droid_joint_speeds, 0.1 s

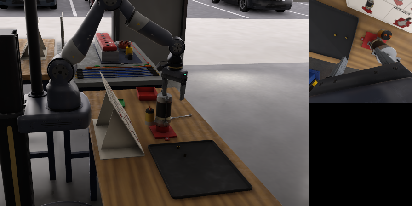R joints 11 39 80 0 61 -46, 536 -96 231, 0 0 -100, -56 83 0, 88. Torso joints 587. Base. Camera 40 -1538 783, 26 90 -36, 97 -26 4

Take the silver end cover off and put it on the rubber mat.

[-0.45, -0.15, 0.21, 0.02, -0.10, -0.21, 0.20, 0.000, 0.000, 0.000, 0.00]
